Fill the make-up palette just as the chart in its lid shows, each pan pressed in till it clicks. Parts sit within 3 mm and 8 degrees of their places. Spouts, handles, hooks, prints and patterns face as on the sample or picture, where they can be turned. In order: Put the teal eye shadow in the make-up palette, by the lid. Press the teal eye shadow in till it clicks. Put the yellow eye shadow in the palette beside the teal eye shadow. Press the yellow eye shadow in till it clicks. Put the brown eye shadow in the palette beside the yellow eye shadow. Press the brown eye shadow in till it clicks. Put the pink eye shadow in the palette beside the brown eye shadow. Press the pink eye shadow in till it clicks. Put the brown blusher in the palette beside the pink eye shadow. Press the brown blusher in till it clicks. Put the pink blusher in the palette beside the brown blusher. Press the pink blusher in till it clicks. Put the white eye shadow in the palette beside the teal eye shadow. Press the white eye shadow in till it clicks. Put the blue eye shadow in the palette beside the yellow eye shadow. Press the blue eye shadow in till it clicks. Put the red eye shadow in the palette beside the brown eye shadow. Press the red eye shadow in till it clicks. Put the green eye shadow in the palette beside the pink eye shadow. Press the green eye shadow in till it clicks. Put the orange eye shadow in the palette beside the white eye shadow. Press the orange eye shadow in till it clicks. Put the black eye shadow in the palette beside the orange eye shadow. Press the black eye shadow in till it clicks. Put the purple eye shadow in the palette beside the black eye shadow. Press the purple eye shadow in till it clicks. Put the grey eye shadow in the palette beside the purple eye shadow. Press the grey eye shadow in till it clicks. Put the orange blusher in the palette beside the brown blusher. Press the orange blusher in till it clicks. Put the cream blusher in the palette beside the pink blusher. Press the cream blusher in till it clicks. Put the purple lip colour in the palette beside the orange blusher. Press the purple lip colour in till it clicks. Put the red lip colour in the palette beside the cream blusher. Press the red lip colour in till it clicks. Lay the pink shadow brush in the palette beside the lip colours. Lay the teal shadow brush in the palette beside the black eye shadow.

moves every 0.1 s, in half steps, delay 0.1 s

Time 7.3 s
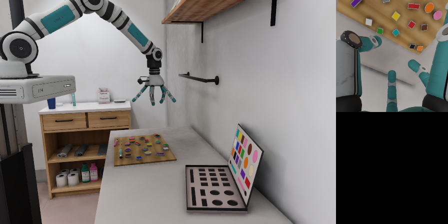C512 R481557583500600500520500598066t500459646i612464630m524533646r476533646l387464629e416438527

R496504498e501510503
R499514497e501522503
R499526497e501532503
R498536499e501540503
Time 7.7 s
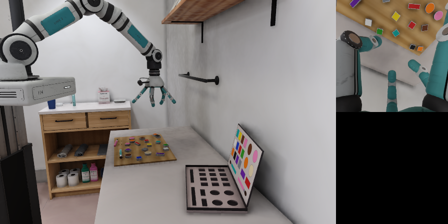C512 R481560583500600500520500598066t500459646i612464630m524533646r476533646l387464629e416440527

R496544498e503546504
R496550498e503550504
R496546498e503550504
R498540499e501546503
